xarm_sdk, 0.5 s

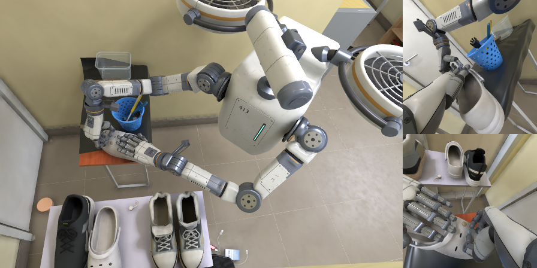R 357 -423 70, -27 21 -94, 96 14 -25, 6, tips 17 32 106, 18 62 107, 6 43 74, -10 40 66, -22 39 59. L 321 -295 38, 8 -41 -91, -5 91 -41, 30, tips 55 -104 74, 27 -141 100, 3 -156 98, -18 -144 99, -40 -124 84. Camera 587 52 931, -48 -20 -85, -57 81 13
right.set_servo_cartesian([356.9, -422.8, 69.7, -165.3, -13.9, 94.9])
right.set_gripper_position(50)
right.move_thumb(17.4, 31.9, 106.1)
right.move_index(18.4, 61.6, 106.8)
right.move_middle(6.2, 43.5, 74.2)
right.move_ring(-9.9, 40.4, 65.8)
right.move_little(-21.5, 39.3, 59.4)
left.set_servo_cartesian([320.8, -295.0, 37.9, -155.7, 2.7, -175.4])
left.set_gripper_position(263)
left.move_thumb(55.2, -104.0, 74.5)
left.move_index(27.3, -141.1, 99.8)
left.move_middle(3.5, -156.1, 98.4)
left.move_ring(-17.7, -143.7, 98.7)
left.move_little(-39.8, -123.8, 84.5)

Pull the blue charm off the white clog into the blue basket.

right.set_servo_cartesian([354.9, -422.1, 64.2, -164.9, -14.1, 94.9])
right.set_gripper_position(0)
right.move_thumb(17.2, 37.0, 106.9)
right.move_index(18.1, 57.6, 108.1)
right.move_middle(6.2, 43.5, 74.3)
right.move_ring(-9.9, 40.4, 65.9)
right.move_little(-21.3, 39.3, 59.5)
left.set_servo_cartesian([321.0, -285.4, 13.5, -161.4, 2.3, -175.4])
left.set_gripper_position(135)
left.move_thumb(55.1, -104.2, 74.5)
left.move_index(24.3, -138.2, 101.7)
left.move_middle(9.5, -125.1, 123.4)
left.move_ring(-16.7, -138.4, 104.3)
left.move_little(-39.9, -124.8, 83.6)
